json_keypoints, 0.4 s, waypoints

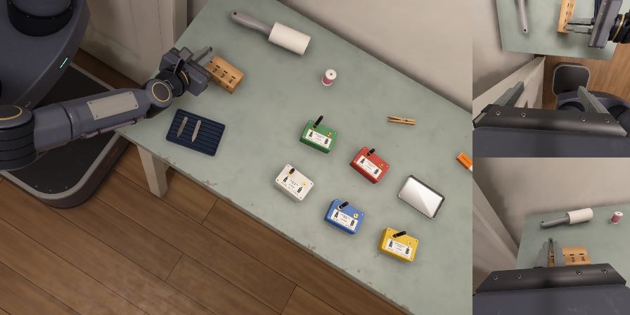R 492 239 95, 8 90 -43, 100 -8 1, 8. L 339 291 277, 0 0 -100, 0 -100 0, 110. Camera 760 -273 1147, -7 30 -95, 85 52 10
{"right": {"points": [482.7, 130.4, 146.2, 477.9, 239.7, 94.9, 505.5, 237.6, 95.3]}, "left": {"points": [339.0, 290.8, 396.8, 338.8, 225.6, 276.9, 338.9, 355.6, 276.7]}}

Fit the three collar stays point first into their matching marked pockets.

{"right": {"points": [484.2, 129.6, 141.0, 483.3, 238.6, 89.7, 503.3, 237.0, 90.0]}, "left": {"points": [338.9, 290.0, 396.5, 338.7, 224.9, 276.5, 338.8, 354.9, 276.5]}}
